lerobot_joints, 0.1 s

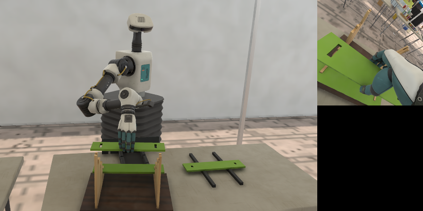R joints 12 59 104 30 -87 57, 453 -554 198, 0 0 -100, 66 -75 0, 70, tips 15 6 125, 21 90 126, 4 90 125, -13 90 122, -28 88 109. Torso joints 360. Base. Camera 1262 -1477 746, -56 78 -28, 80 60 5
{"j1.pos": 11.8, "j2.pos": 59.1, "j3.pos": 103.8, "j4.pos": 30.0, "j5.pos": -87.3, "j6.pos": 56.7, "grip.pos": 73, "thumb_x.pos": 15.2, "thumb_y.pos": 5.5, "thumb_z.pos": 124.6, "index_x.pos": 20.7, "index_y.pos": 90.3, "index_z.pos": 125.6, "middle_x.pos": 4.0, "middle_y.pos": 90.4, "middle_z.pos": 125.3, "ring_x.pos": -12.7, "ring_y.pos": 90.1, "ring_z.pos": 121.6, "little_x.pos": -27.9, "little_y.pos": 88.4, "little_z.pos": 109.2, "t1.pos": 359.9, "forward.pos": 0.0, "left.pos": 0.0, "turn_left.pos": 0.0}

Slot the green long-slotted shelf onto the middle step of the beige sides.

{"j1.pos": 15.3, "j2.pos": 56.0, "j3.pos": 99.0, "j4.pos": 28.3, "j5.pos": -85.9, "j6.pos": 52.1, "grip.pos": 57, "thumb_x.pos": 16.2, "thumb_y.pos": 43.5, "thumb_z.pos": 117.7, "index_x.pos": 20.2, "index_y.pos": 69.7, "index_z.pos": 124.6, "middle_x.pos": 4.2, "middle_y.pos": 78.2, "middle_z.pos": 124.2, "ring_x.pos": -11.8, "ring_y.pos": 84.1, "ring_z.pos": 121.6, "little_x.pos": -27.9, "little_y.pos": 88.4, "little_z.pos": 109.2, "t1.pos": 360.0, "forward.pos": -0.1, "left.pos": 0.0, "turn_left.pos": 0.0}
